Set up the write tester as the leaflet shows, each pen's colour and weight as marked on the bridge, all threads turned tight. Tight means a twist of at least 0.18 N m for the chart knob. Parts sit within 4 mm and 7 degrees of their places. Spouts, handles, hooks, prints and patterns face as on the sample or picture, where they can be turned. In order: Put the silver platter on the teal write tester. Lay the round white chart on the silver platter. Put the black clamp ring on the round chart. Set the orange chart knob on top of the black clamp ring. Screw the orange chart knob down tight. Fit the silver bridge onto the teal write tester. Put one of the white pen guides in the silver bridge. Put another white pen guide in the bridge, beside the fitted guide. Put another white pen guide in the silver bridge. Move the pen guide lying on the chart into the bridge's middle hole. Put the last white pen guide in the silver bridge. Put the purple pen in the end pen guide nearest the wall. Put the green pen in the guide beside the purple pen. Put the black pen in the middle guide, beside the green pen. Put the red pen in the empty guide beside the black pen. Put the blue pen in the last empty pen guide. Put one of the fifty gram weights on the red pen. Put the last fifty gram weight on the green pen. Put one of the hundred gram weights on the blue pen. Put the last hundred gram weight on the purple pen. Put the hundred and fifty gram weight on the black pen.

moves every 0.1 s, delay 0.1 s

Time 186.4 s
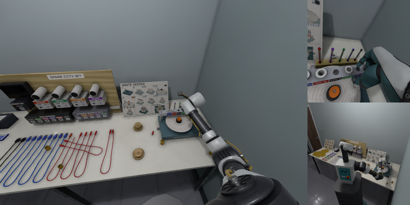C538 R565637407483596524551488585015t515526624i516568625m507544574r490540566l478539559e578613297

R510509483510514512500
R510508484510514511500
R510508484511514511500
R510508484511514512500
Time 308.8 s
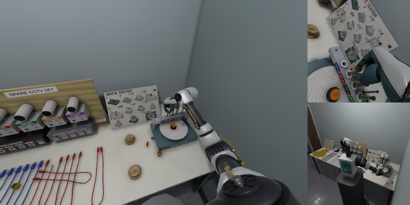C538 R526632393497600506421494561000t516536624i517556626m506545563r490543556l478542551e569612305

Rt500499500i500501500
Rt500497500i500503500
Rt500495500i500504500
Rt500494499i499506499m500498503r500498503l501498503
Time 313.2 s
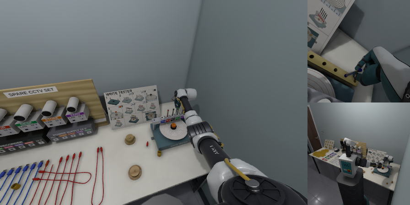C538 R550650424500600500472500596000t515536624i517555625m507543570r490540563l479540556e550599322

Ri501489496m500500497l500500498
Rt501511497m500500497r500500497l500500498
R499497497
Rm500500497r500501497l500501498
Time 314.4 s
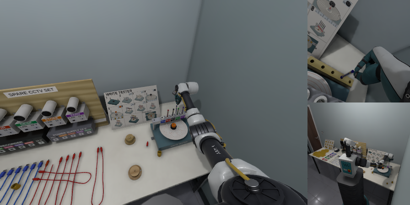C538 R548633422501600500470500595000t515540623i517551624m507545563r490543556l478542551e554599321

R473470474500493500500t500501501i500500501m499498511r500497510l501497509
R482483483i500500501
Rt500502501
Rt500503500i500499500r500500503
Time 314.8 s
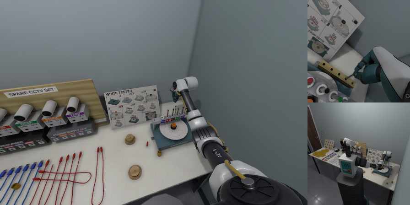C538 R541626416501600501464500593000t515539624i517552626m506543573r490540565l479539559e555603318

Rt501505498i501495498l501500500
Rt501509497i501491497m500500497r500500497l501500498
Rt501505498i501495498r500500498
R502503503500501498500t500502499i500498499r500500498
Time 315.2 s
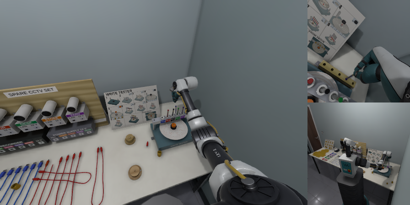C538 R541626416500600500464500593000t515540624i517551625m506543571r490540564l479539558e555603318

R505511509500503496500t500496500i499505500m500500501r500500501l500500501
R508520516500504494500t500491500i498511500m500500503r500500502
R511526520499505493500t500490500i498512500m500500502
R509526515499505493500i499509500m500500502l500500501
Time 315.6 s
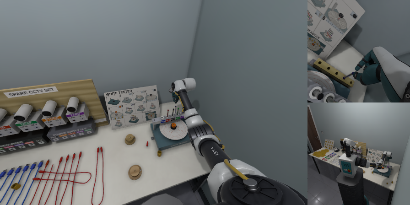C538 R544633422507600499469503595003t515533624i516560625m506543573r490540565l479539559e549600322

R506521507500504494500r500500501
R502513500
hold
hold
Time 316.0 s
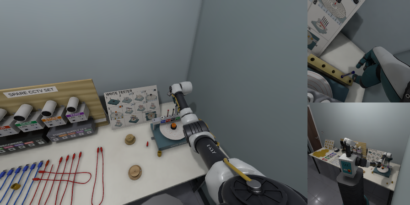C538 R546640424512599498472505596009t515530624i515564625m506543574r490540566l479539560e546599322

hold
R499498499
hold
hold
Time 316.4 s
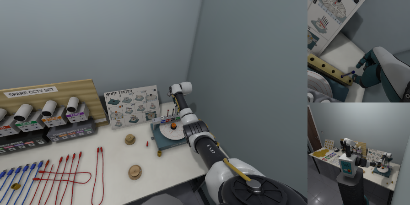C538 R546640424512599499472505596009t515530624i515564625m506543574r490540566l479539560e546599322

R501505500499500500500
R502512501498500500500
R503517500
R502518498499500500500
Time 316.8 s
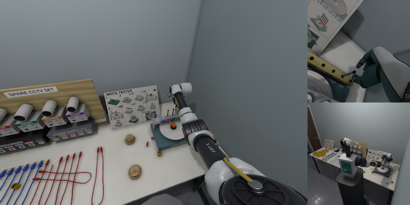C538 R547644425512599497472507596009t515530624i515564625m506543574r490540566l479539560e545597324

R502516498
R501512497
R500505498
hold
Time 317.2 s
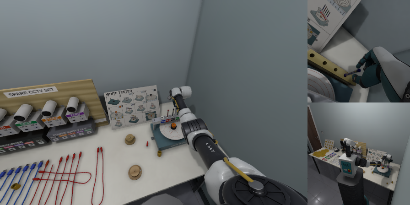C538 R547649424512599496472507596009t515530624i515564625m506543574r490540566l479539560e544597324

R500498498
Rt500505500i500496500
hold
hold
Rt500504500i500496500
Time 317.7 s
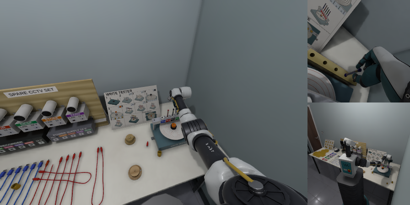C538 R548650424512599496472507596003t515533624i516560625m506543574r490540566l479539560e544597324

Rt500503500i500496500
Rt500503500i500496500
Rt500501500i500499500
Rt501505498i501495498m500500499r500500499l500500499
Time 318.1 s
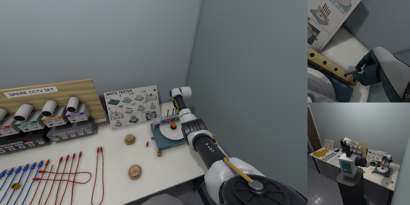C538 R548650424512599496472507596000t515535624i516558626m506543574r490540566l479539560e544597324

Rt501509497i502491497m500500497r500500497l501500497
Rt501511496i502489496
Rm500500497r500500497
Rm500500497r500500497l501501497
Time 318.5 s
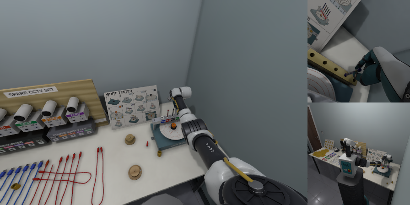C538 R548650424512599496472507596000t515537624i516557625m506543571r490540563l479539557e544597324

Rm500500497
Rm500500497r500500497
Rm500500497r500500497l500500498
hold
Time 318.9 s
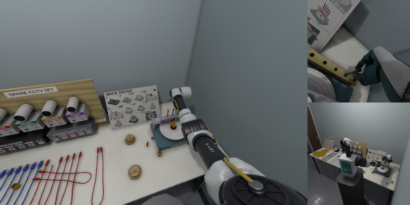C538 R548650424512599496472507596000t515537624i516557625m506544568r490540560l479540554e544597324

R500497498500500501500m500500497r500501497l500500498
R502496497501500503500
R504495497502500506500m500500497l500501499
R506495496502500507500
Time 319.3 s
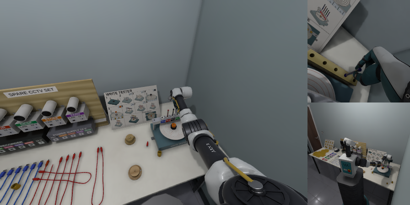C538 R548649424508600497472505596000t515537624i516557625m506544565r490541557l479540552e546598323

R506495496502500507500m500501498r499501499l500501499
R505495496502500506500
R502491496
R501481498r500502499l500501499
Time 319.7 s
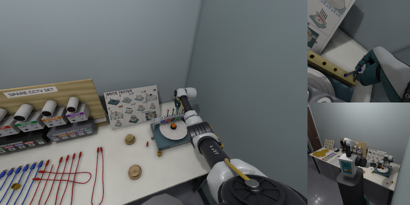C538 R550648424501600500472500596000t515537624i516557625m506545563r490541556l478541551e551600321

R498468497
R497458496500498500500
R489454490500495501500
R477458481500491501500
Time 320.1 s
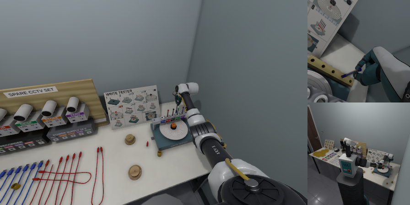C538 R549634423500600500469500595000t515537624i516557625m506545563r490543556l478542550e554599321

R466464472500489500500
R460467468500489500500
R459469467500490500500
R459470466499490500500
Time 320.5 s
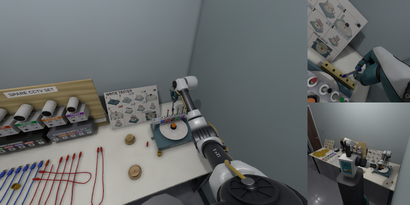C538 R535622412500600501457499590000t515537624i516557625m506545563r490543556l478542550e554604317

R463470465499490500500
R466468463499490501500
R471469462500491501500
R476472463500493500500
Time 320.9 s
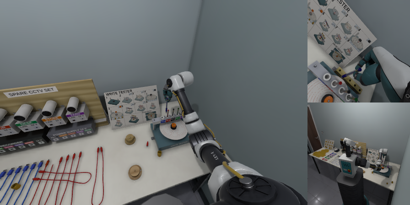C538 R522611399500600501446499584000t515537624i516557625m506545563r490543556l478542550e552607315

R482482469499495500500
R488495478499496500500
R493503488t502510497
hold
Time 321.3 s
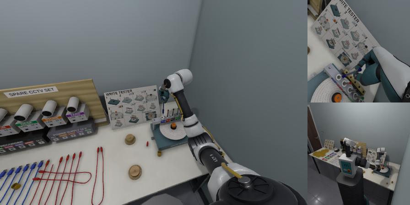C538 R517608390500600500441500581000t515537624i516557625m506545563r490543556l478542550e552610314

hold
hold
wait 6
R499499499
hold
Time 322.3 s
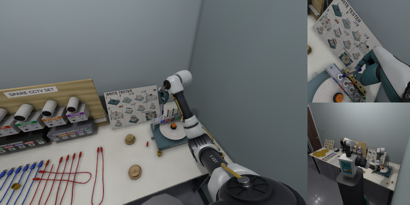C538 R517608390500600500441500581000t515537624i516557625m506545563r490543556l478542550e552610313

hold
hold
R500506499502500501500
R501515498503500501500
R501523498
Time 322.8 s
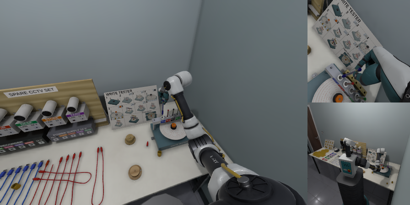C538 R517611390499600502441498581000t515537624i516557625m506545563r490543556l478542550e553611311

R500524498501499500500
R499521499501496500500
R499515499501493500500
R500508499501488500500
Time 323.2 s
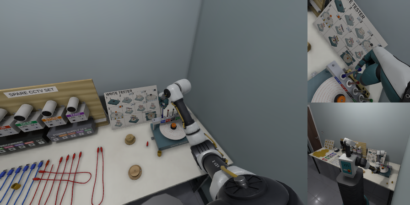C538 R517619390499600503438497578000t515537624i516557625m506545563r490543556l478542550e556614308

R500504499500484500500
R500502499500481500500
R499501499500481501500
R499501499500482501500
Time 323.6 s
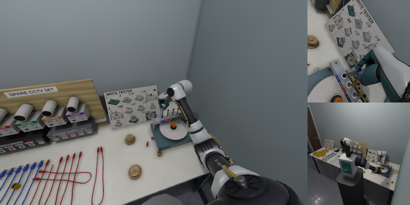C538 R517622390498600503422497562000t515537624i516557625m506545563r490543556l478542550e559612309

R499500499500484500500
R499499498500488500500
R499499498500492500500
hold
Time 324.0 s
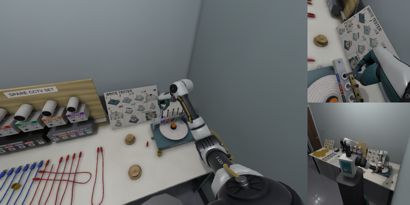C538 R517622390498600502412497548000t515537624i516557625m506545563r490543556l478542550e560609311

hold
hold
R500506498501500500500
R500514498502500500500
R500520498503500500500
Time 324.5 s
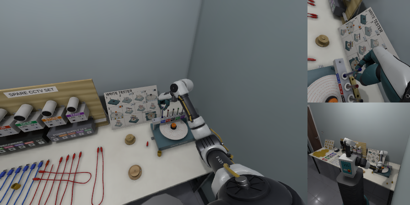C538 R517624390498600503412497547000t515537624i516557625m506545563r490543556l478542550e560610310

R500519499504500501500
R500515498
R500510498
hold
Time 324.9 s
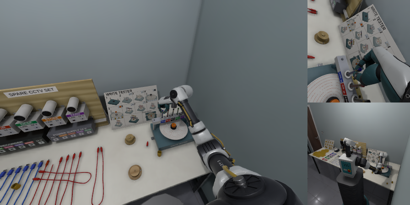C538 R517631390497600506412494546000t515537624i516557625m506545563r490543556l478542550e562613307

hold
hold
Rt502507498i501492497
Rt500502499i500497499
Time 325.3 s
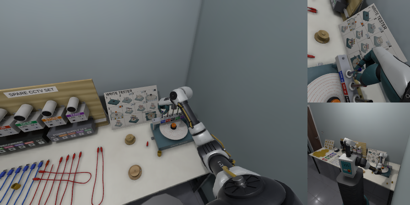C538 R517632390497600506412494546000t515537624i516557625m506545563r490543556l478542550e561613307

Rt500499500i500501500
Rt500497500i500503500
Rt500497500i500504500
hold
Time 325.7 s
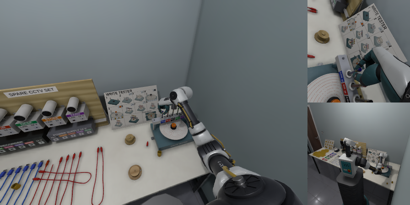C538 R517632390497600506412494546002t515534624i516559625m506545563r490543556l478542550e561613307

Rm500500502r500499502l500499501
Rt500499500i499502500m500500504r500496503l501498505
Rt500499500m500499504r500498506l500499504
Rt500498500m500499507r500499504l501499506
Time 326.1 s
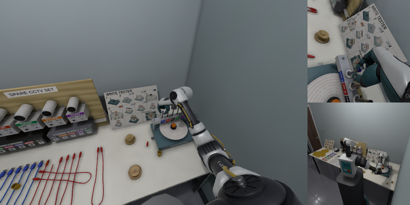C538 R517632390497600506412494546006t515533624i516562625m506545566r490540558l478540553e561613307

R500497499m500500505r500500503
R500491499m500501504r500501504l501499504
R500484499t500493500i500507500m500500502
R499477498m500500502r500500502
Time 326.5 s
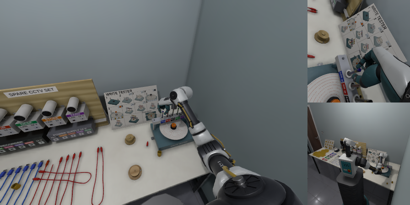C538 R517630390497600506412494547008t515531624i515563625m506544571r490541563l479539558e562612308

R499474498m500500502r500500502
R499476499m500500502
R499482499r500500501
hold
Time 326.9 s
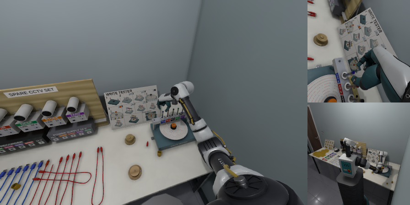C538 R517622390497600506412494546017t515525624i515570625m506544574r490541566l479539559e562610310

hold
R500498498
hold
hold
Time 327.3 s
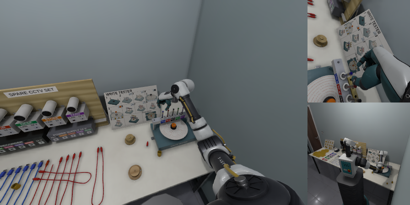C538 R517621390497600506412494546018t515524624i515570625m506544574r490541566l479539559e562610310

B499502503
B497507511
B493515524
B489523537
